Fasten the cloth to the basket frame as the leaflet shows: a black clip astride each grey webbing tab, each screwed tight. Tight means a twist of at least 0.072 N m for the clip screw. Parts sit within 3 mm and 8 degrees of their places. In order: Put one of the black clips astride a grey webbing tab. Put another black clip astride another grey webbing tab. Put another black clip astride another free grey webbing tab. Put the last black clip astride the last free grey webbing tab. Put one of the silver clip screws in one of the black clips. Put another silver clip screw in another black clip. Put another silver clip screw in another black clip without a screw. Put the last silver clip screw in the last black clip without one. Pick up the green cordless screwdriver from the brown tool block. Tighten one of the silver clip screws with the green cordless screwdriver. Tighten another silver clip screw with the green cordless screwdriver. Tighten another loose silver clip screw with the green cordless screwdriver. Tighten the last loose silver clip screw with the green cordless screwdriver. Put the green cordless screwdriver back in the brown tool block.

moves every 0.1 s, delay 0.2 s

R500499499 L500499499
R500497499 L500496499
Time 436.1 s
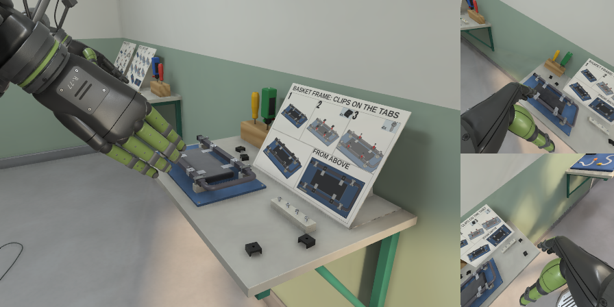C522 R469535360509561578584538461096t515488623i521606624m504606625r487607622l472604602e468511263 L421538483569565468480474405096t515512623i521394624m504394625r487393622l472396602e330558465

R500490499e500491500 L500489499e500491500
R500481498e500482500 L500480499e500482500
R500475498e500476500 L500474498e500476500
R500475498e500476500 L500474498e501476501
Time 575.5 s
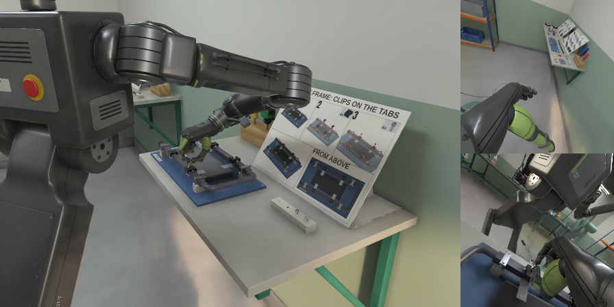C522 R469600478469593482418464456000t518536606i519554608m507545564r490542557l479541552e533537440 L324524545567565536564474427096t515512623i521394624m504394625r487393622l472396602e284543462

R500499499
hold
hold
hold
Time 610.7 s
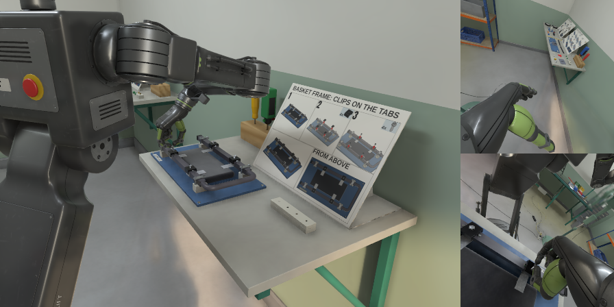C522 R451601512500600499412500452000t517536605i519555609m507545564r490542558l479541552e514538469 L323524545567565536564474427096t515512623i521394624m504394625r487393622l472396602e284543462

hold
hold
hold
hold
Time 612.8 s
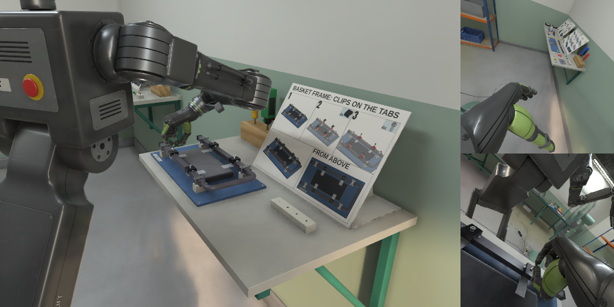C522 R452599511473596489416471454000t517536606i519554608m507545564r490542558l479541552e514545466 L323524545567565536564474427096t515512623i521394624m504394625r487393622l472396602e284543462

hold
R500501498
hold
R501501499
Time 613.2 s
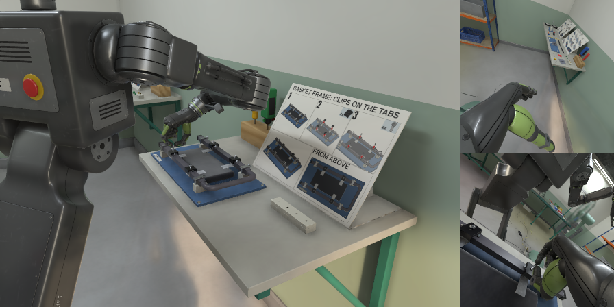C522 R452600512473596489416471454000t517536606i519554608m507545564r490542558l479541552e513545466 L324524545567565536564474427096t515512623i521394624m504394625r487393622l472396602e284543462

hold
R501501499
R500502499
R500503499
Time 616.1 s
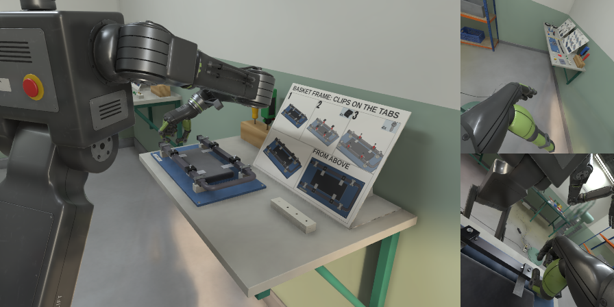C522 R452595512475597494414475456008t517531606i518564607m506543574r490540566l478540559e516543465 L324524546567565536564474427096t515512623i521394624m504394625r487393622l472396602e284543462

R518465507511512493500
R520470509510514494500
R522474509510514494500
R524476510509515495500e514482481
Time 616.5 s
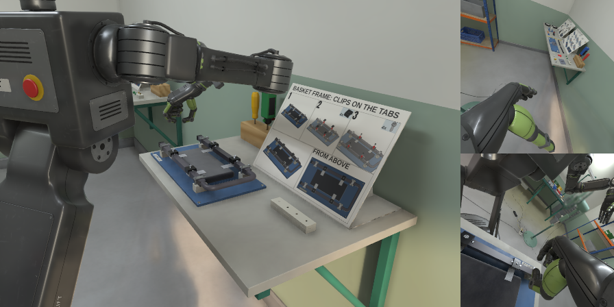C522 R459579515487598514406491468008t517531606i518564607m506543574r490540566l479539559e525532458 L324524545567565536564474427096t515512623i521394624m504394625r487393622l472396602e284543462

R525479511507516497500e512484482
R525481511506517498500
R525483511505518499500
R524484511504518501500
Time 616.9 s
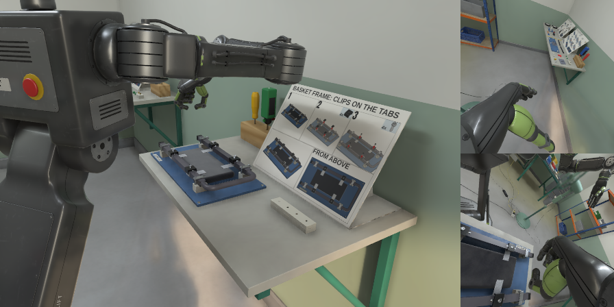C522 R471569522499596528400501494008t517531606i518564607m506543574r490540566l479539559e532524449 L324524545567565536564474427096t515512623i521394624m504394625r487393622l472396602e284543462

R524485511503518502500
R525486511503518502500
R525487511502518503500
R525487511502518504500
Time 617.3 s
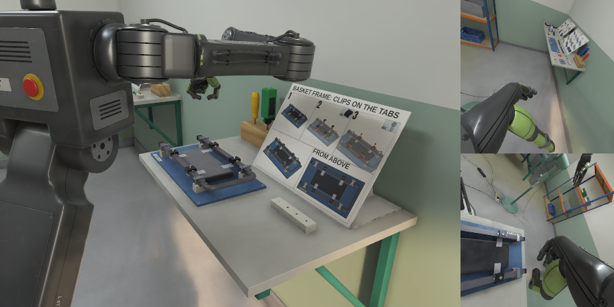C522 R481563527505595532402498521008t517531606i518564607m506543574r490540566l479539559e535522443 L324524545567565536564474427096t515512623i521394624m504394625r487393622l472396602e284543462

R524488511502517504500
R525488512501517505500e503492493
R526488512500518505500e502491495
R527487513500518504500
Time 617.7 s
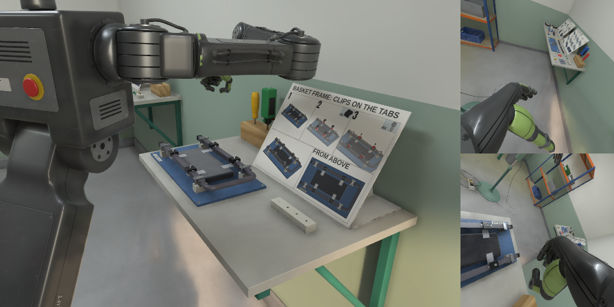C522 R492558533507595532411492546008t517531606i518564607m506543574r490540566l479539559e536520439 L324524545567565536564474427096t515512623i521394624m504394625r487393622l472396602e284543462

R529487514499518504500
R532487516498518503500
R534487518497517502500
R537486520495517502500
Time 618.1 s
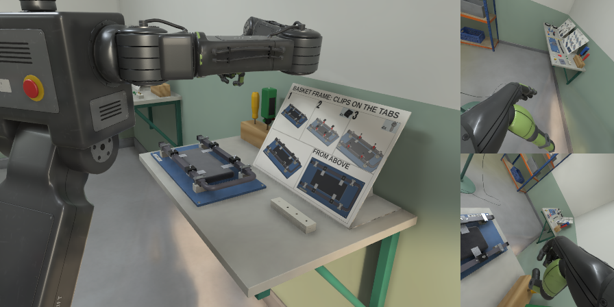C522 R503554538509596528425488565008t517531606i518564607m506543574r490540566l479539559e536518439 L324524545567565536564474427096t515512623i521394624m504394625r487393622l472396602e284543462

R541487521493516501500
R541490522493514499500
R539495521493512499500
R528504515494508499500
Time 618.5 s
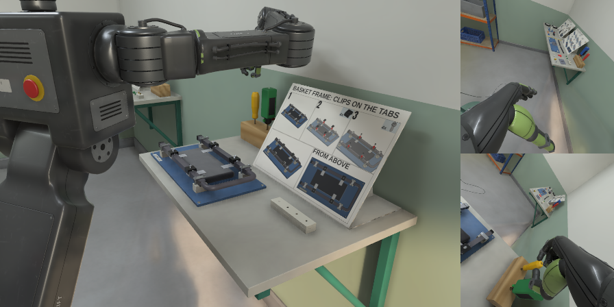C522 R522548549513598515446494584008t517531606i518564607m506543574r490540566l479539559e532513449 L324524545567565536564474427096t515512623i521394624m504394625r487393622l472396602e284543462

R517510508497505499500
R508509502
R503502499500501499500
R500499498
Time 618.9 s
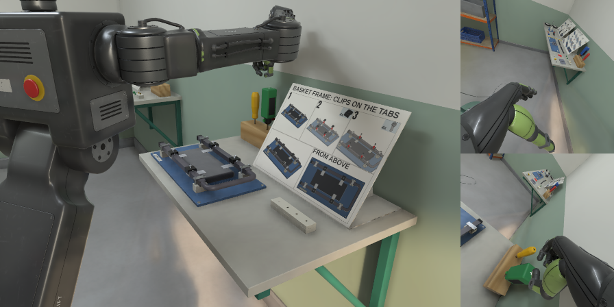C522 R530551553515599508453500588008t517531606i518564607m506543574r490540566l479539559e528513455 L324524546567565536564474427096t515512623i521394624m504394625r487393622l472396602e284543462

hold
hold
hold
Rt500499502i500501503m500500501
Rt501493508i499510511m499499509r500500503l500500501
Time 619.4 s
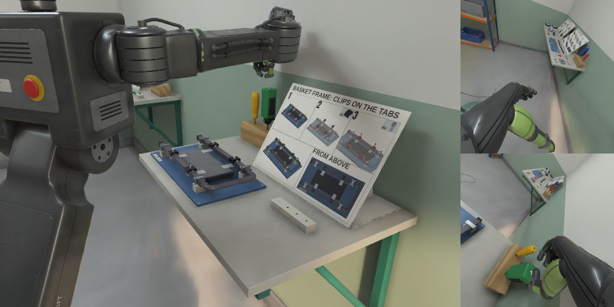C522 R530551553515598508453500588008t517531606i518564607m506543574r490540566l479539559e528513456 L324524545567565536564474427096t515512623i521394624m504394625r487393622l472396602e284543462

Rt501480517i500525517m498513533r499501525l501498514
Rt499466515i501533513m498542547r497526550l499509538
Rt498467508i504526505m499555538r497554549l493541546
Rt498478500m500543516r498563527l491562528
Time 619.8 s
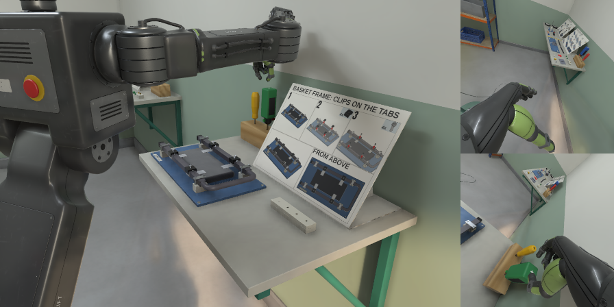C522 R530552553515598508453500588048t518510623i517590625m504556609r489542595l480537578e528513456 L324524545567565536564474427096t515512623i521394624m504394625r487393622l472396602e284543462

Rt498491498i502507498m500522501r500535507l495550505
Rt499497499i501504499m500512499r501515498l499525494
Rr500507498l501509496
Rt500499500l500505497
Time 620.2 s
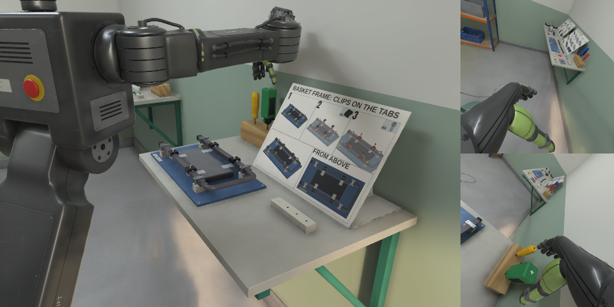C522 R530552553515598508453500588096t515489623i521605624m504602625r488601623l472599605e528513456 L324524545567565536564474427096t515512623i521394624m504394625r487393622l472396602e284543462

Rl500503498
Rr500501500l500502499
R502503500t500512501i500489501m500487500r500487500l500491504
R505509502l500489505e498500505
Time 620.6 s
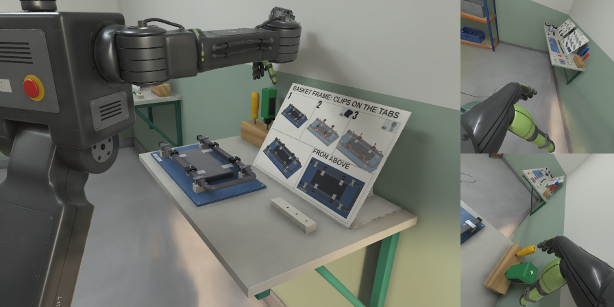C522 R530552553515598508453500588096t515488623i521606624m504606625r487607621l472601604e528513456 L324524545567565536564474427096t515512623i521394624m504394625r487393622l472396602e284543462

R507518503t500514501i500487500m500488500r500488500l500492504
R507526502500500501500t500503500i500499500m500499500r500495500
R504533500t500508500i500496500m500498500r500495500l500498501
R502532500t500502500i500498500m500499500r500497500
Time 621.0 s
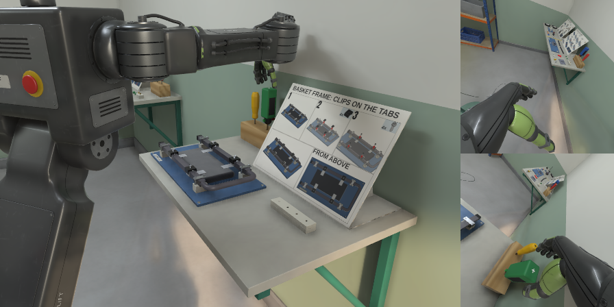C522 R533559555515599508453500588075t515502624i521592625m504592625r487592621l472592608e527516457 L324524546567565536564474427096t515512623i521394624m504394625r487393622l472396602e284543461

R501529499t500506500i500495500m500497500
R500524499t500502500i500499500m500499500
R500517499t500506500i500498500m500498500
R500510498t500498500i500499500m500498500
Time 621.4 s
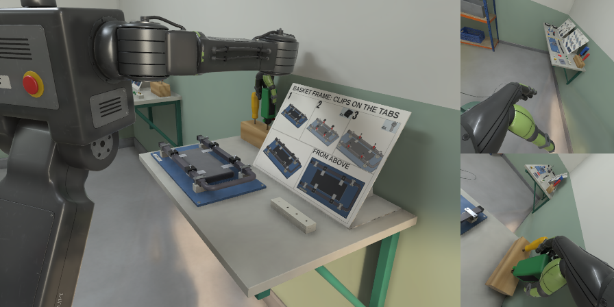C522 R533572555514599508453500588068t515507624i521589625m504591625r487589621l472591609e527522458 L324524545567565536564474427096t515512623i521394624m504394625r487393622l472396602e284543461

R500504498
hold
hold
hold
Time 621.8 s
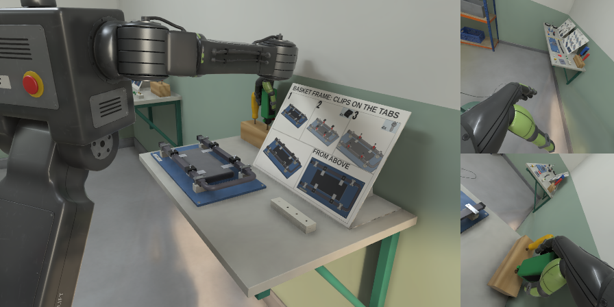C522 R533575555515599508453500588068t515506624i521588625m504589625r487589621l472591609e527524457 L324524545567565536564474427096t515512623i521394624m504394625r487393622l472396602e284543461

Rt500505500i500495500m500495500r500495500l500495500
hold
Ri500495500m500495500r500495500l500495500
Rt500504500i500495500m500495500r500495500l500495500
Rt500504500i500495500m500495500r500495500l500494500
Rt500504500i500495500m500495500r500495500l500495500
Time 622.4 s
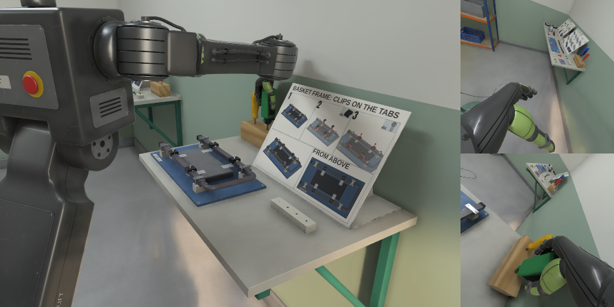C522 R533575555515599508453500588059t515510624i521583625m504584625r487584621l472585609e527524457 L324524545567565536564474427096t515512623i521394624m504394625r487393622l472396602e284543461

Rt500504500i500495500m500495500r500495500l500495500
Rt500504500i500495500m500495500r500495500l500495500
Rt500504500i500495500m500495500r500495500l500495500
Rt500504500i500495500m500495500r500495500l500495500
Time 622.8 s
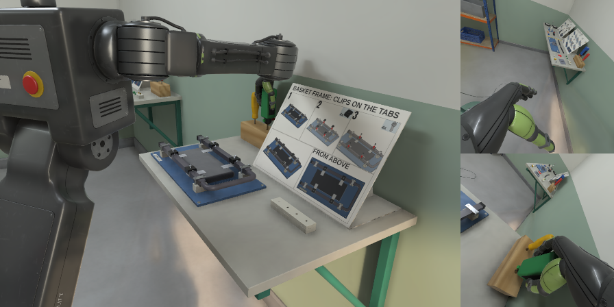C522 R533575555515599508453500588047t515515624i521576625m504577625r487577622l472577609e527524457 L324524545567565536564474427096t515512623i521394624m504394625r487393622l472396602e284543461

Rt500504500i500495500m500495500r500495500l500495500
Rt500499500i500499500m500495500r500495500l500495500
Rt501512498i500494499m500498499r500495500l500497500
Rt502525494i500488497m500496498r500498499
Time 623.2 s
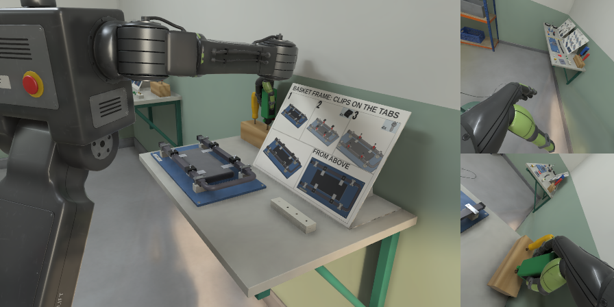C522 R533575555515599508453500588040t515517625i521572626m504572625r487572622l472571609e527524457 L324524545567565536564474427096t515512623i521394624m504394625r487393622l472396602e284543461

Rt502536489i500484495m500494497r500496499
Rt502533490m500493498
Rt502533490i499481495m500490498l501498500
R500491499t501532490m500490497r501495499
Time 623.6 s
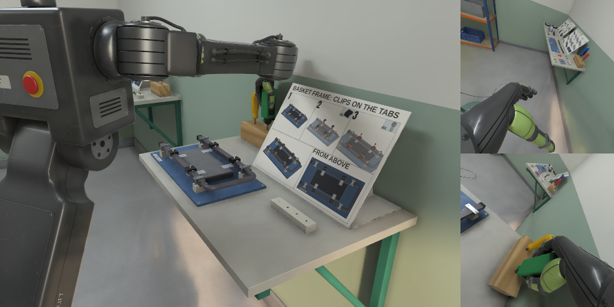C522 R533575555515599508453500588036t516520624i521571625m504571625r487571622l472568609e527524457 L324524545567565536564474427096t515512623i521394624m504394625r487393622l472396602e284543461

R501477499
R501461499
R500450498
R493453495
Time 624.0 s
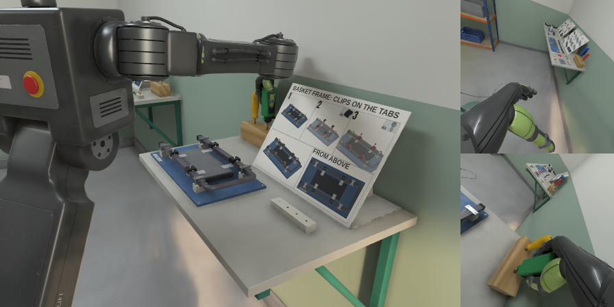C522 R533572555515599508453500588036t516520624i521571626m504571625r487570622l473567609e527522457 L324524546567565536564474427096t515512623i521394624m504394625r487393622l472396602e284543461

R483466489500499500500
R472482481e511490481
R462492475499500500500e513493476
R455498473499500500500e511496477
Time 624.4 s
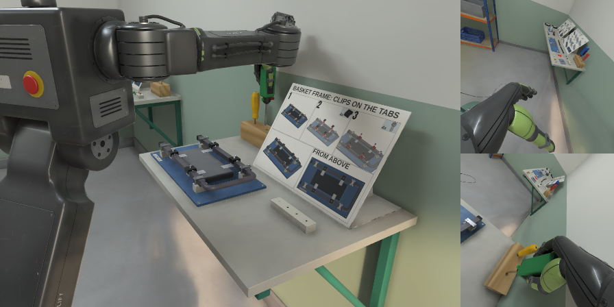C522 R528553552515599508453500588036t516520624i521571626m504571625r487570622l473567609e530514453 L324524545567565536564474427096t515512623i521394624m504394625r487393622l472396602e284543461

R453502473e508499483
R452503473499499500500e505499489
R451501475e503496492
R452503476499499501500t500533489
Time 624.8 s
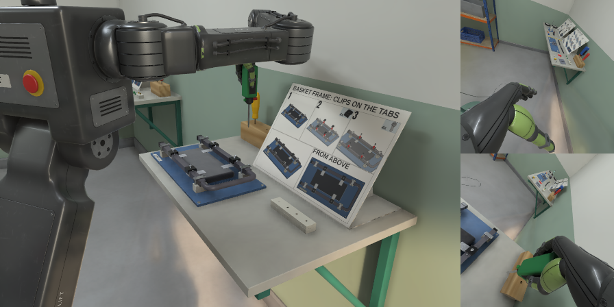C522 R509554541515599507453501588036t516520624i521571626m504571625r487570622l473567609e534513445 L324524545567565536564474427096t515512623i521394624m504394625r487393622l472396602e284543461

R454504478
R462505482499500500500
R472508487
R484507492
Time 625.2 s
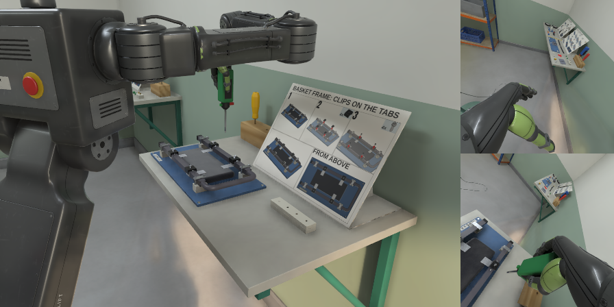C522 R491555532515599506452502587036t516520624i521571626m504571625r487570622l473567609e534512444 L324524545567565536564474427096t515512623i521394624m504394625r487393622l472396602e284543461

R494502496
Rt499532490
hold
hold
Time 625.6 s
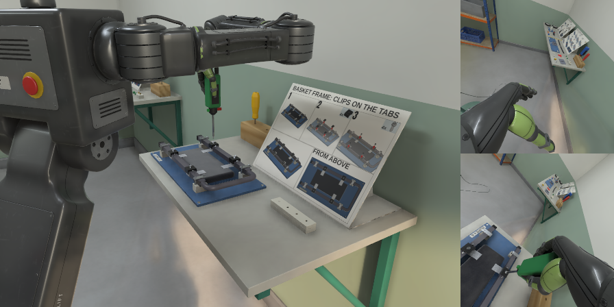C522 R483558529515599506452503588036t516520624i521571626m504571625r487570622l473567609e534513445 L324524546567565536564474427096t515512623i521394624m504394625r487393622l472396602e284543461

R500500499
R500502499
R501505499
R501505499
